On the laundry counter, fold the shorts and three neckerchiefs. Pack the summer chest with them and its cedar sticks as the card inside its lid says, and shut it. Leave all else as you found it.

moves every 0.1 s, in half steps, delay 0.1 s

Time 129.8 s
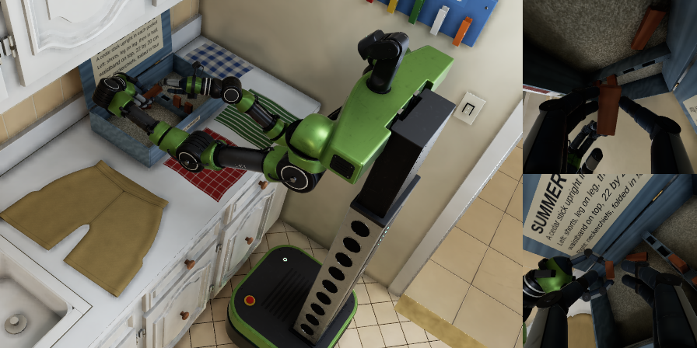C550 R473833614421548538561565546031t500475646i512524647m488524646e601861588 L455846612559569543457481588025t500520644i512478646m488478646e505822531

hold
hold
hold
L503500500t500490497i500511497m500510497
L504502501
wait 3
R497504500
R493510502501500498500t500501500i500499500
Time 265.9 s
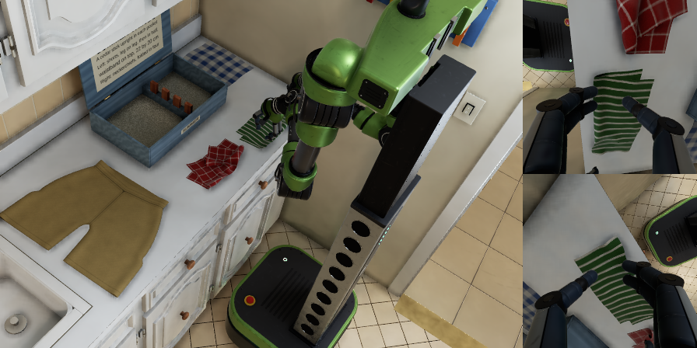C550 R590862642495599511541512410034t500474645i512525646m488525647e663808562 L563865605492599506420490559034t500526645i512475647m488475647e578811505

L500500500498500499500
hold
hold
L495508506500500497500
L489514512498500496500
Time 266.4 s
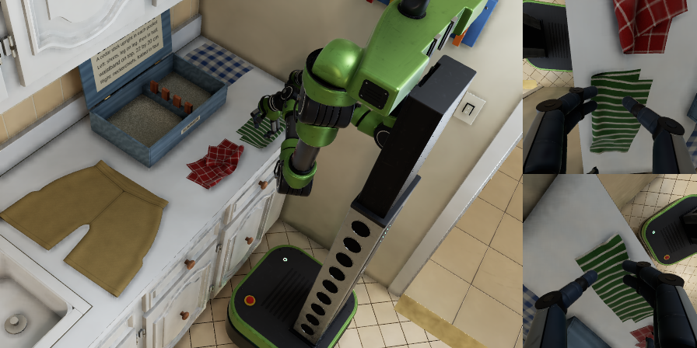C550 R589862642496599510540511409034t500474645i512525646m488525647e662809563 L562865605493600504420492559034t500526645i512475647m488475647e578811506

L483524520495500493500
L479532524492500491500
L478538526492500488500
L480542523492500488500
L484544515494500492500
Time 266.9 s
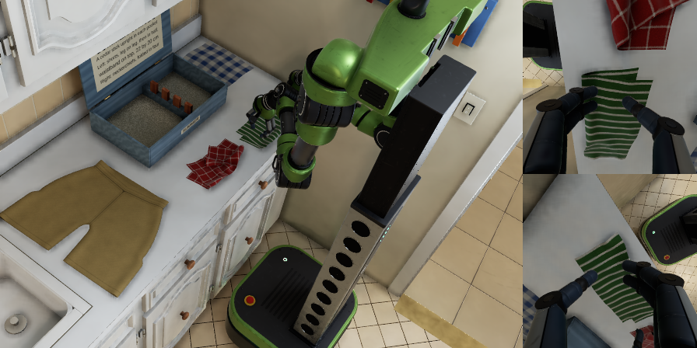C550 R589862643496599510540511409034t500474645i512525646m488525647e662809563 L558871610500600500419500559034t500526645i512475647m488475647e577809514

L489544509497500495500
L495540503
L497532503
L499520502500500500500
L498510499
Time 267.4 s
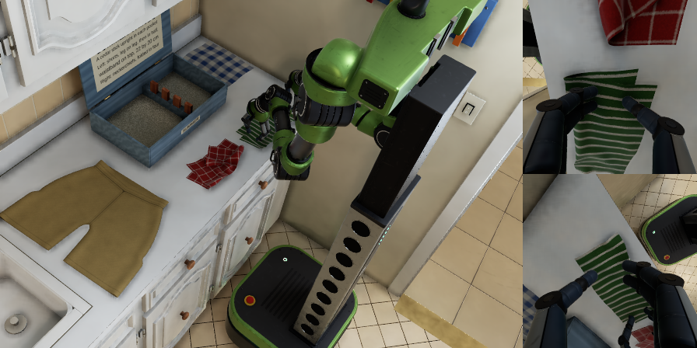C550 R589862643496599510540511409034t500474645i512525646m488525647e662809563 L556879612503600497419504559034t500526645i512475647m488475647e576808518

hold
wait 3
L501502498
L501504498
L501506498
hold
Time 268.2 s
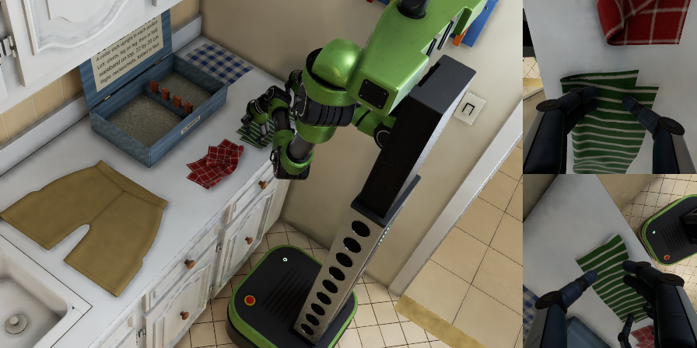C550 R589862643496599510540511409034t500474645i512525646m488525647e662809563 L556880612503600497419504559034t500526645i512475647m488475647e576808518

L503506497
L505506494
L508506488
L510506485
L513504482
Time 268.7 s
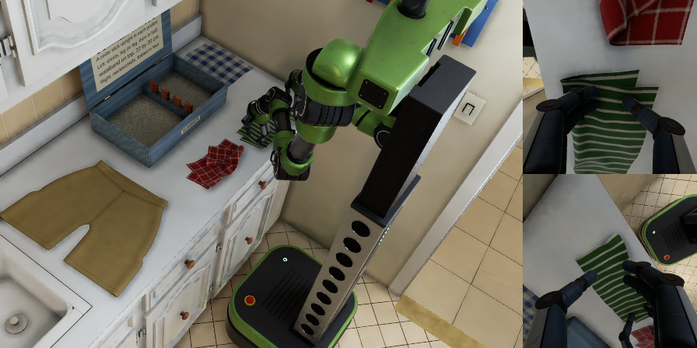C550 R589862643496599510540511409034t500474645i512525646m488525647e662809563 L557880611503600498419504559034t500527645i512475647m488475647e576809517

L514504481
L514504481
L514504481
L513504485
L511506488
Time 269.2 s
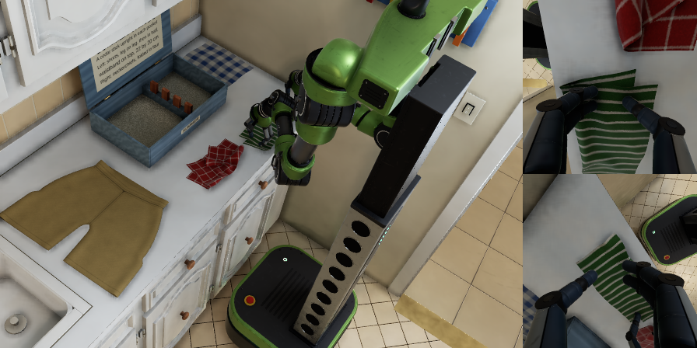C550 R589862643496599510540511409034t500474645i512525646m488525647e662809563 L560880607503600498419504559034t500527645i512475647m488475647e577810513

hold
Lt500499501
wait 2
L500506497t500499500
L497506500
L495506503500500500500
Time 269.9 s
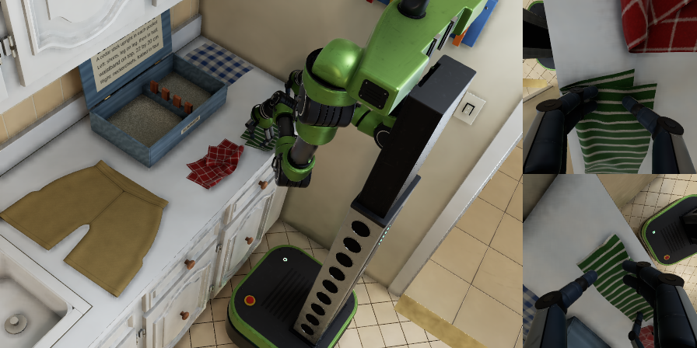C550 R589862642496599510540511409034t500474645i512525646m488525647e662809563 L560880607503600498419503559034t500526646i512475647m488475647e577810513

L489506509
L485504514
L481504518
L482506521t500503501
L482506521
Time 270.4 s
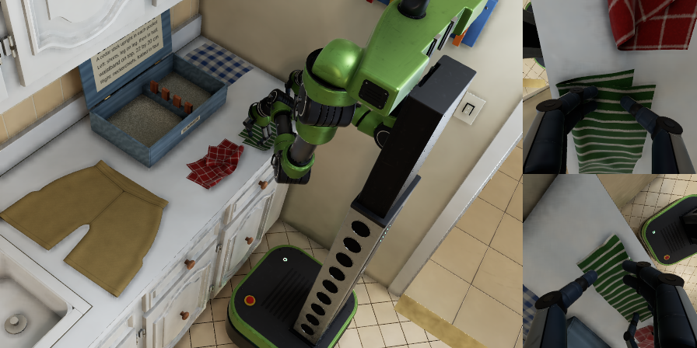C550 R589862642496599510540511409034t500474645i512525646m488525647e662809563 L557880610502600498419503559031t500524645i512475647m488475647e576809516

L483506517t500504501
L484504515
L487504512t500505501
L491506508t500505501
Lt500505501
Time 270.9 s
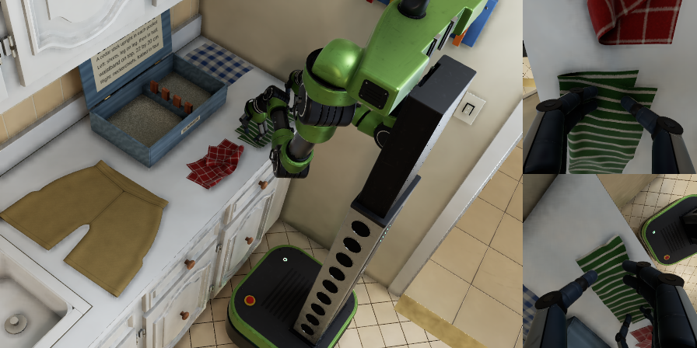C550 R589862642496599510540511409034t500474645i512525646m488525647e662809563 L554880613502600498419503559033t500525645i512475647m488475647e575808520

L497506500t500505501
hold
hold
L498498499
L500490497500498497500
L500482494501494498500
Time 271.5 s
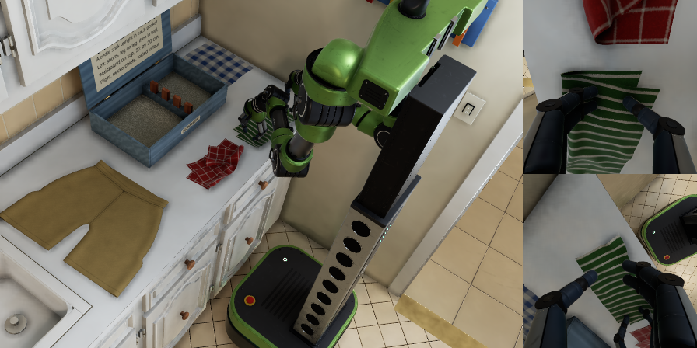C550 R589862643496599510540511409034t500474645i512525646m488525647e662809563 L554879614503600498419503559037t500529646i512475647m488475647e575808520

L498478490500490500500t500499500
L499478480500482500500t500497499
L499484470500478500500
L501490466500478500500
L501496469500482500500
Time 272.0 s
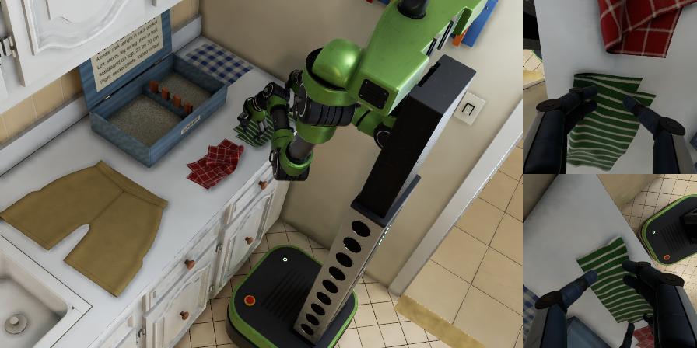C550 R589862643496599510540511409034t500474645i512525646m488525647e662809563 L553875609503600499412503548035t500527645i512475647m488475647e575809516

L500498482500488500500
L501502490
hold
hold
L492504501497498500500
L483508501493498499500
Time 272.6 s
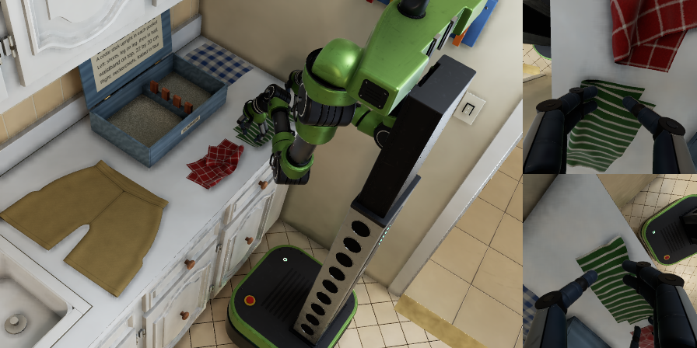C550 R589862643496599510540511409034t500474645i512525646m488525647e662809563 L553875607503600499410503544034t500527645i512475647m488475647e576809515

L479518500489496498500
L482526500486496498500
L486526501489496498500
L494524500
L498516499
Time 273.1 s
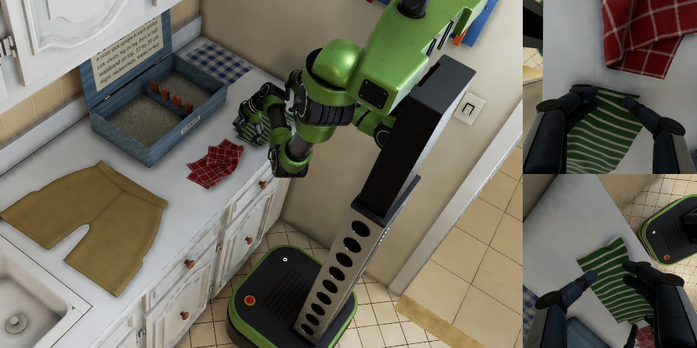C550 R589862643496599510540511409034t500474645i512525646m488525647e662809563 L549879607505599491409508540034t500527645i512475647m488475647e574807521

hold
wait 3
Lt500500501
hold
L503506497
hold
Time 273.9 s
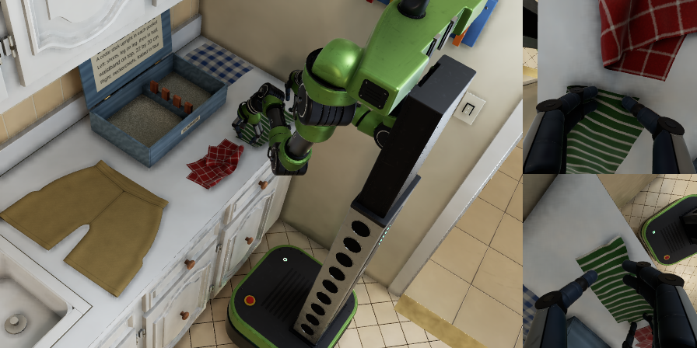C550 R589862642496599510540511409034t500474645i512525646m488525647e662809563 L549880607504599491409508540034t500526646i512475647m488475647e574807521

L503506497t500502500i500498500m500498500
L504504495500502500500t500503500
L505504494500504500500t500505500i500496500m500496500
L505504494500506500500t500505501
L505506494500506500500t500506501i500496500m500496500
L505506494500506500500t500507501i500497500
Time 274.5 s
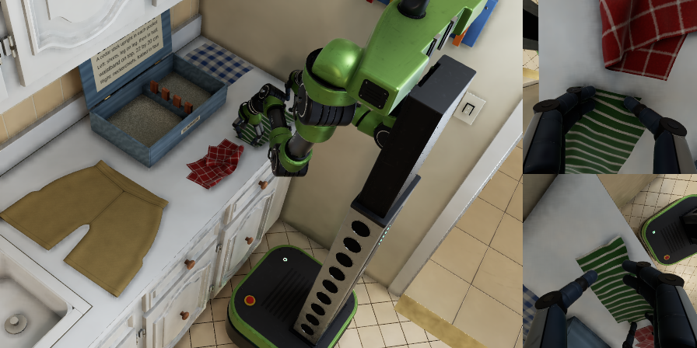C550 R589862643496599510540511409034t500474645i512525646m488525647e662809563 L550880607504600491410507543041t500529646i512471647m488471647e574808520

L507506492500506500500t500508500i500497500m500497500
L505504494500506500500t500509500i500497500m500497500
L505504494500506500500t500509500i500497500m500496500
L505504494500506500500t500508500i500496500m500496500
L505506494502506501500t500508500i500495500m500495500
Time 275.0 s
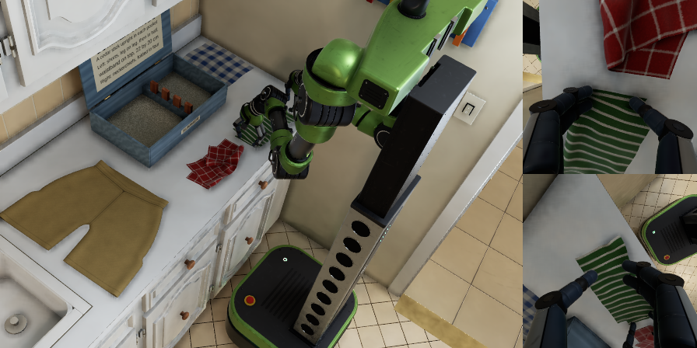C550 R589862643496599510540511409034t500474645i512525646m488525647e662809563 L551880606502600491412506547055t500538645i512467647m488467647e575808518

L504506493
L504504493500506500500t500507500i500495500m500495500
L504504493500506500500
L505504494500506500500t500506500i500495500m500495500
L505504494500506500500
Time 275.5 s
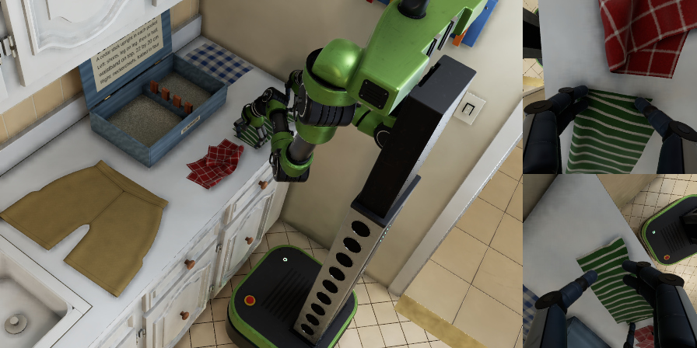C550 R589862643496599510540511409034t500474645i512525646m488525647e662809563 L552880605501600492414505551068t500545645i512461647m488461647e575809516

L505506494500506500500t500503500
Lt500501500i500501500m500501500
L504504495t500493500i500505499m500505499
L503504497t500486500i500510499m500510499
Lt500479498i500514498m500514498
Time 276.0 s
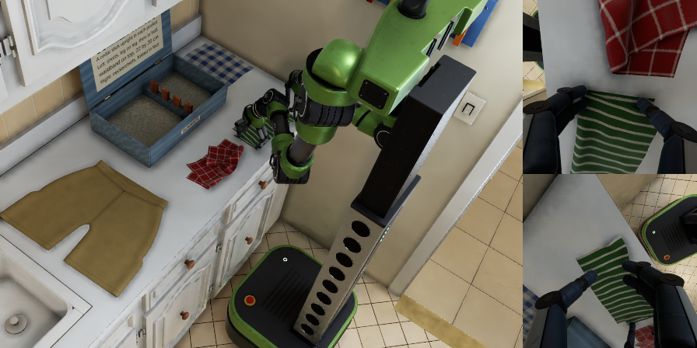C550 R589862643496599510540511409034t500474645i512525646m488525647e662809563 L552880604500600492415505553063t500543645i512463646m488463646e576809515

Lt500485498i500511499
Lt500506501i500492501m500492501
Lt500514502i500487502
Lt500515502m500488501
Lt500511501
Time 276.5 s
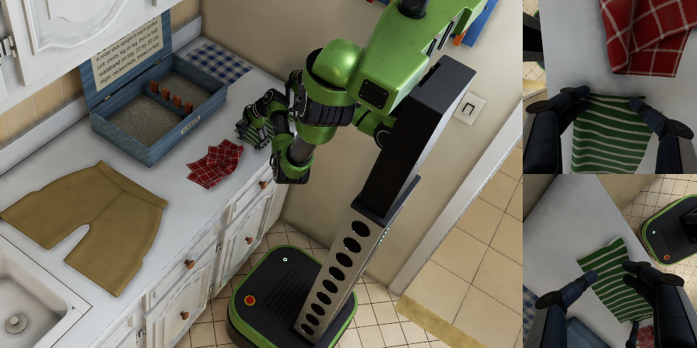C550 R589862642496599510540511409034t500474645i512525646m488525647e662809563 L553880604501600492415505553062t500540645i512460647m488461647e576809515

Lt500508500
Lt500507500
Lt500505500
L498502499
L498498499t500502500
L500490497t500501500
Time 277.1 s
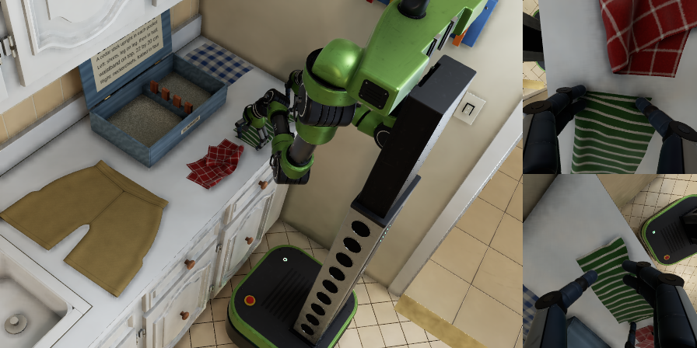C550 R589862642496599510540511409034t500474645i512525646m488525647e662809563 L553880604500600492415505553071t500547646i512459647m488459647e576809515

Rt500499500i500501500 L500480497t500502500i500501500m500501500
R498502499497504500500 L497470495t500496500i500502500
R497500500497510500500m500501500 L494464489t500495500m500502500
R496500502494520498500t500498500i500502500m500502500 L486456480t500498500i500501500m500501500
R493500502494528495500t500499500i500501500 L478448467t500493499i500507499m500507499
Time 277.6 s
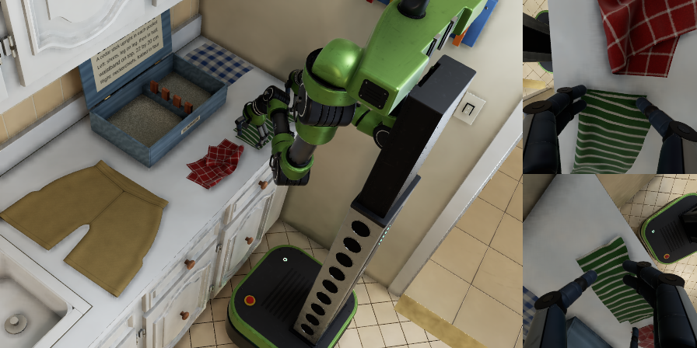C550 R589862643496600509537510408035t500473645i512526646m488526647e661809564 L552874603501600492415505553067t500544646i512460647m488460647e576810512

R489500501494534495500t500497500i500503500m500503500 L470450458t500496500i500504500m500504500
R484500500493536496500t500499500i500501500m500501500 L466460451t500495500i500505500m500505500
R481500497494538498500t500496500i500504500m500504500 L464472444t500495500i500503500m500503500
R480502493493538499500t500499500i500501500m500501500 L463478439t500495500i500504500m500504500
R477502490494538500500t500495500i500505500m500505500 L460482433t500495500
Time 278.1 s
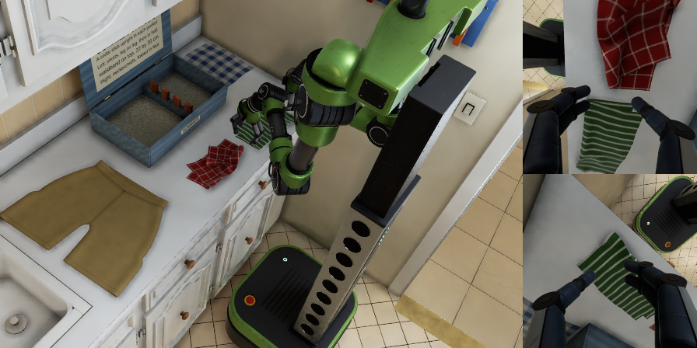C550 R586862643500600504512504401042t500470645i512529646m488529647e656811571 L545865593501600492415505553055t500538645i512466647m488466646e576812502

R474504488493538502500t500499500i500501500m500501500 L458484429t500498500
R470504482495538503500t500496500i500504500m500504500 L457486425t500490498i500508498m500507499
R467506479495538503500t500499500i500501500m500501500 L457488422t500496500i500503500m500503500
R467508477495538503500t500496500i500504500m500504500 L455492421t500496500i500504500m500503500
R467510477495538503500t500499500i500501500m500501500 L457494422t500489498i500509499m500509499
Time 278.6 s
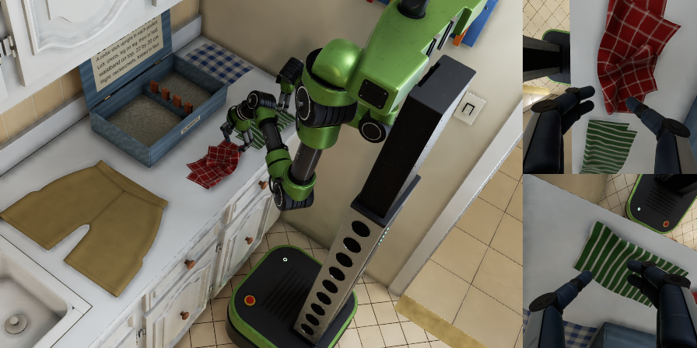C550 R580863639499600500483500401048t500466645i512532646m488532647e649812576 L536861577501600492415505553041t500530645i512472646m488471646e578812490

R470512474496538502500t500497500i500504500m500504500 L455498424502502501500t500498500i500502500m500502500
R470512471497538500500t500499500i500501500m500501500 L457500425503504500500t500491498i500507499m500507499
R470514468498538499500t500497500i500504500m500504500 L457502425506506500500t500503502i500498501m500498501
R470516468498538499500t500499500i500501500m500501500 L458500426507508498500i500499501m500499501
R475516470500534497500t500497500i500503500m500503500 L462500435508508497500t500503502
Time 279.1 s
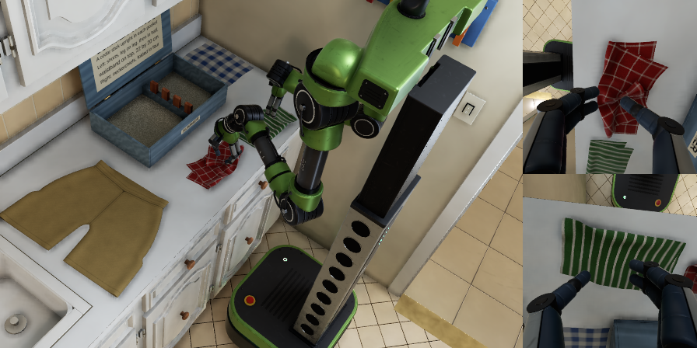C550 R573865633498600498455497411055t500463645i512536646m488536647e643812581 L526860561502600494417504555030t500524645i512477646m488476646e585811480

R480514474500528497500 L470502447507508498500
R488510484500518497500 L479502466
R495506490 L492502482
hold
R501502498
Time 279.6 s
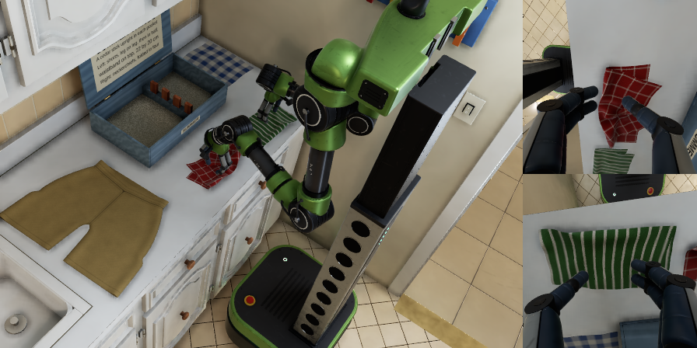C550 R569867629499600499441498419059t500461645i512538646m488538647e639812582 L520860552503600498419503559034t500526646i512475647m488475647e590811478

hold
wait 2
R500510500500502500500
R500518503
R502532504502504501500
R502540504502506501500
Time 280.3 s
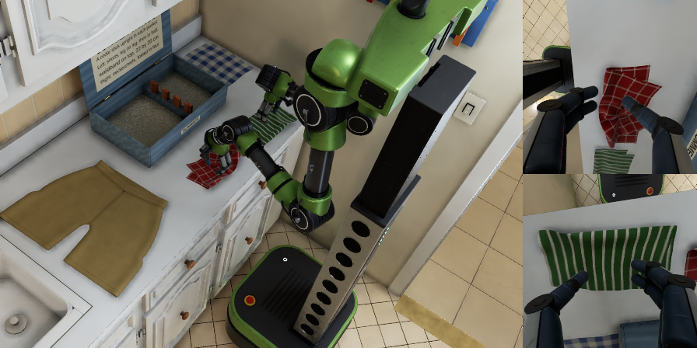C550 R569869629499600498441498420059t500461645i512538646m488538647e638812582 L520860552502600498419503559034t500526646i512475647m488475647e590811478

R500546503
R502546501
R500540500
R501532498
hold
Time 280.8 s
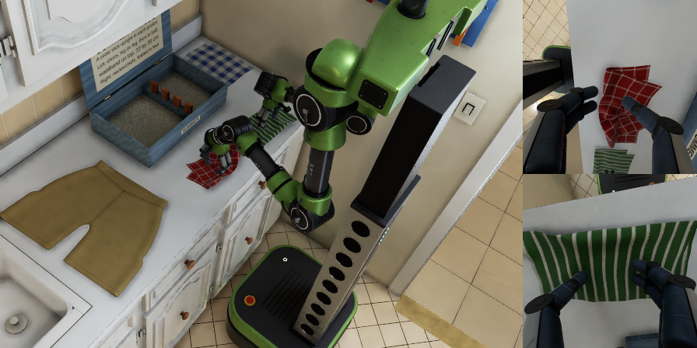C550 R569878630499600499439498421059t500461645i512538646m488538647e638812583 L520860552502600498419503559034t500526646i512475647m488475647e590811478

hold
hold
hold
R501504498
R500506500
R500508500
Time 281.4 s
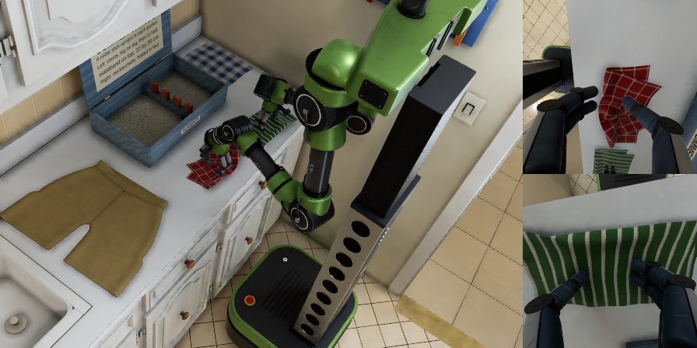C550 R569880630499600499439498421059t500461645i512538646m488538647e637812583 L520860552502600498419503559034t500526646i512475647m488475647e590811478

R500506500
R503506500
R501508498
Rt500502500i500499500m500498500 L500502500
R501506498t500505500i500496500m500496500
Rt500509499i500494499m500494499
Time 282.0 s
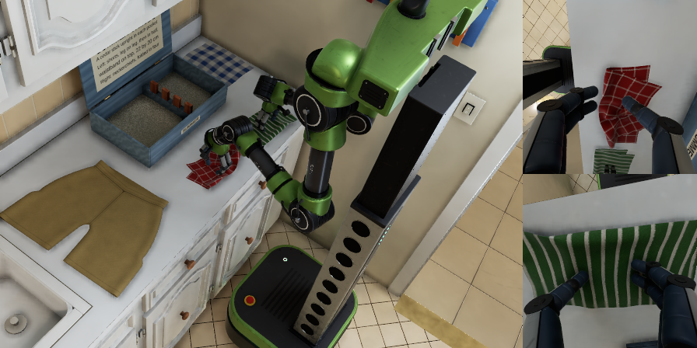C550 R569880630499600500439499421059t500461645i512537646m488537647e637812583 L520860552502600498419503559034t500526646i512475647m488475647e590811478

Ri500494499m500494499
Rt500508499i500494499m500494499
Ri500495500m500495500
R501506498t500506500i500495500m500495500
Rt500504500
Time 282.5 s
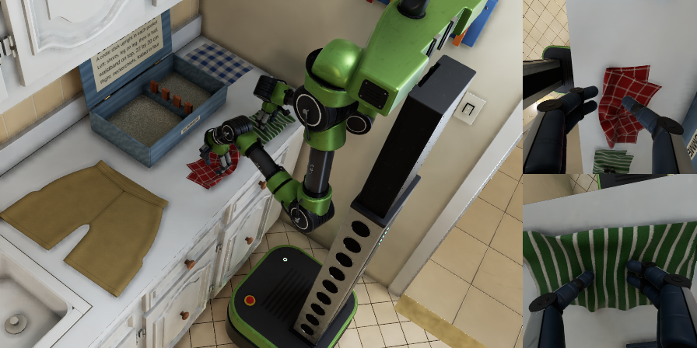C550 R569880630499600499439499421042t500471644i512530645m488530646e637812583 L520860552502600498419503559034t500526646i512475647m488475647e590811478

Rt500502500
Rt500500501
Ri500499501
Rt500498501i500501501m500501501
R503508500t500500501i500500501m500500501
Rt500504500i500497500m500497500
Rt500506499i500495499m500495499
R501506498t500506499m500494499
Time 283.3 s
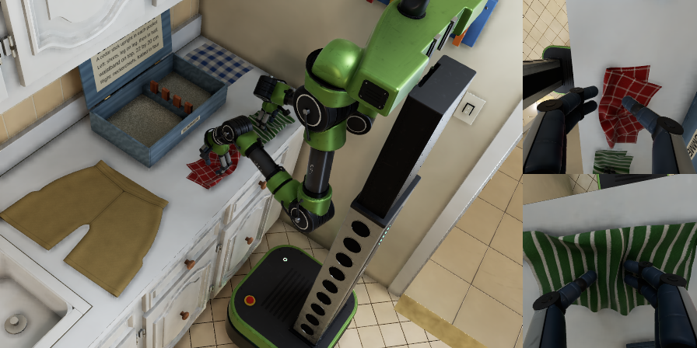C550 R569880630499600499439499421035t500474645i512527646m488527646e637812583 L520860552502600498419503559034t500526646i512475647m488475647e590811478

Rt500506499i500495499m500495499
R501506498i500496500m500496500
Rt500504500i500496500m500496500
hold
Rt500503500i500497500m500497500
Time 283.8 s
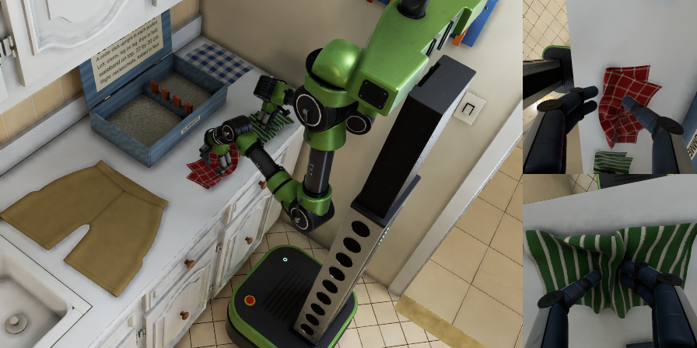C550 R569881630499600499439498421022t500481643i512521645m488520645e637812583 L520860552502600498419503559034t500526646i512475647m488475647e590811478

R503506500t500503500i500497500m500497500
Rt500502500
R503508500t500500501i500499500m500499500
Rt500502500i500497500m500497500
hold
R501506498t500503500i500496500m500497500
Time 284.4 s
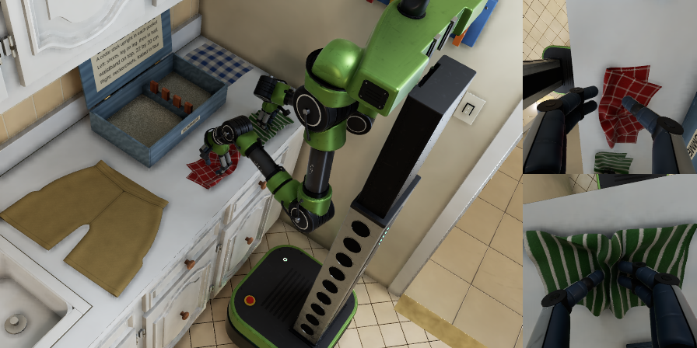C550 R569881630498600499439498421017t500484644i512519645m488517645e637812583 L520860552502600498419503559034t500526646i512475647m488475647e590811478

Rt500503499i500496499m500497499
Rt500503499i500496499m500497499
Rt500503499i500496499m500497499
R503506500i500497500m500497500
hold
R503506500t500501500i500498500
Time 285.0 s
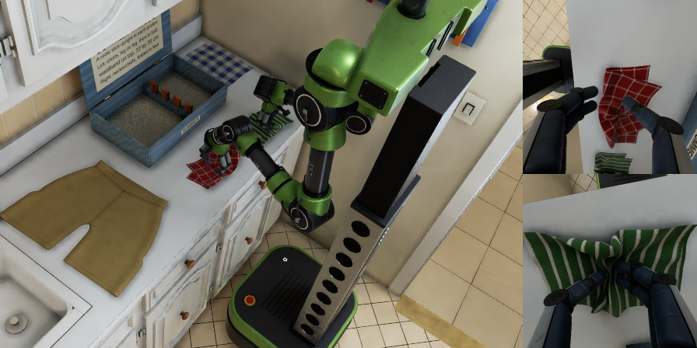C550 R569881630498600499439498421010t500487643i512515645m488514645e637812583 L520860552502600498419503559034t500526646i512475647m488475647e590811478

Rt500501500i500498500m500498500
Rt500502500i500498500
R503508500m500498500
Ri500498500
R503506500t500501500m500498500
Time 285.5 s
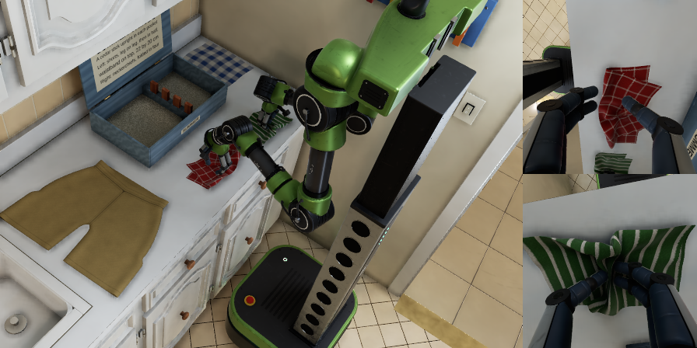C550 R569881630498600499439498421005t500489643i512513645m488512645e637812583 L520860552502600498419503559034t500526646i512475647m488475647e590811478

Rt500501500i500498500
hold
Rt500501500i500498500
R503508500m500498500
Rt500501500i500497500
hold
Rt500502500
Rm500498500
hold
Ri500497500
Rt500507497i500493498m500493498
R503506500t500515493i500486495m500487495
Rt500519490i500483493m500484493
R503502500t500518490m500483493
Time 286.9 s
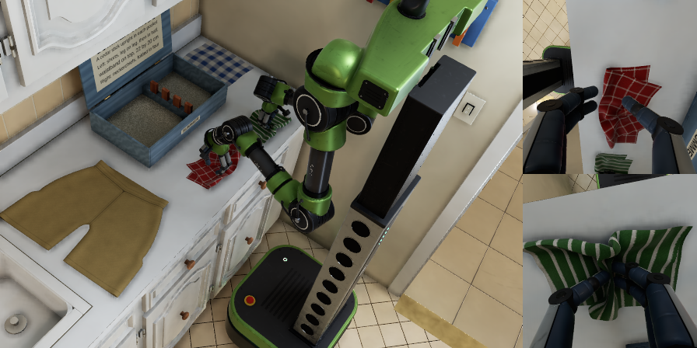C550 R569881630498600499439498421000t500493642i512508644m488510645e637812583 L520860552502600498419503559034t500526646i512475647m488475647e590811478

R503496500t500518490
R503488500i500486493
R502476501
R502462501498498499500
R500452500i500485493m500483492
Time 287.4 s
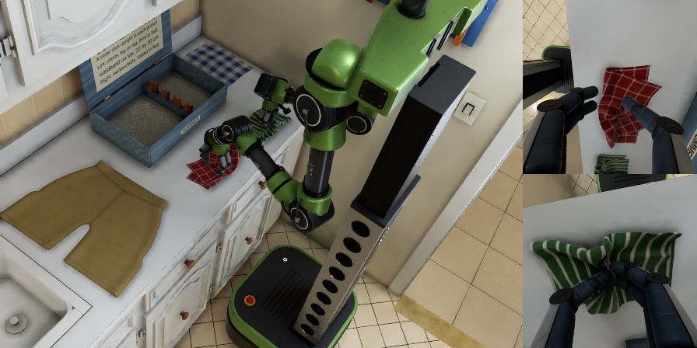C550 R569877630499600499439498421000t500494642i512508644m488509645e638812583 L520860552502600498419503559034t500526646i512475647m488475647e590811478

R501448498498496499500
R501446498500494500500
R500446500500490500500
R499444502501486498500
R497444500501482498500
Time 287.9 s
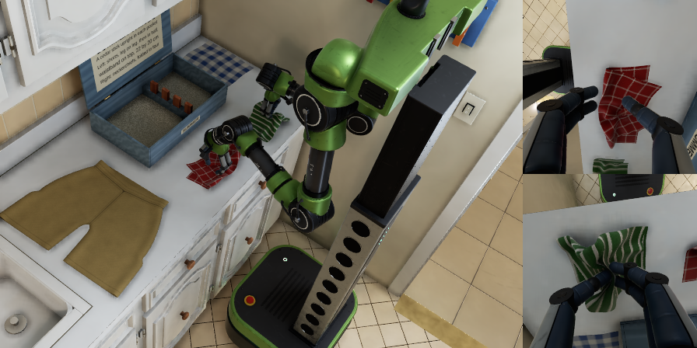C550 R569864630499600498444498417000t500494642i512508644m488509645e639812582 L520860552502600498419503559034t500526646i512475647m488475647e590811478

R497446500501478498500
R496448502503476500500
R496450502503472500500
R493452502501468498500
R492456501501464498500
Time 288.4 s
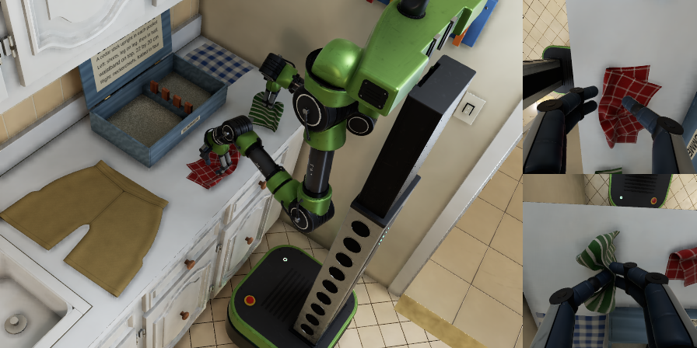C550 R568852630500600500461500408000t500494642i512508644m488509645e639812582 L520860552502600498419503559034t500526646i512475647m488475647e590811478

R489458501500464500500
R489464501500466500500
R492472501500472500500
R494482500500480500500
R497492500500488500500
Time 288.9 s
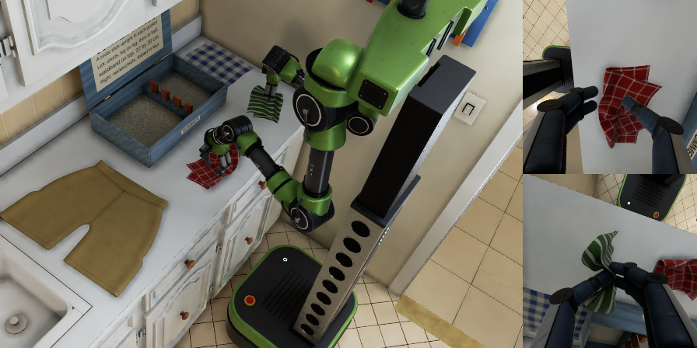C550 R566845631501600500483500401000t500494642i512507644m488509645e639812582 L520860552502600498419503559034t500526646i512475647m488475647e590811478

hold
hold
hold
hold
hold
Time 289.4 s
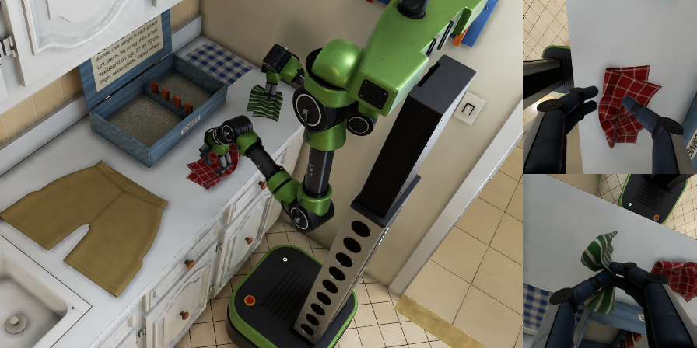C550 R565844631501600500486500401000t500494642i512507644m488509645e639812582 L520860552502600498419503559034t500526646i512475647m488475647e590811478

hold
hold
hold
R493494499500494500500
R484488500497486500500
R473476500496476499500
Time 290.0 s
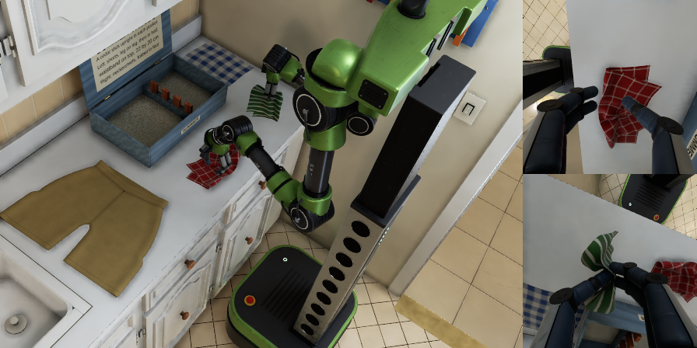C550 R565844631501600500487500401000t500494642i512507644m488509645e638812582 L520860552502600498419503559034t500526646i512475647m488475647e590811478

R463470502494470498500
R458464503497464497500
R454462504498462499500
R454460507500462500500
R451458510499462502500
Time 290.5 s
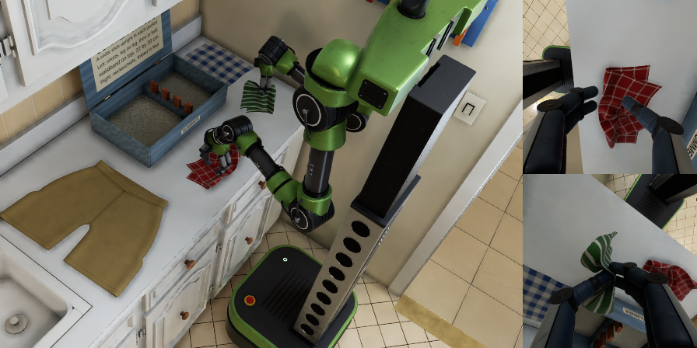C550 R556836632503600497512497401000t500494642i512507644m488509645e630811586 L520860552502600498419503559034t500526646i512475647m488475647e590811478

R448456511502462504500
R444454512503464505500
R440450514505464507500
R435450517506464508500
R432458517508464509500
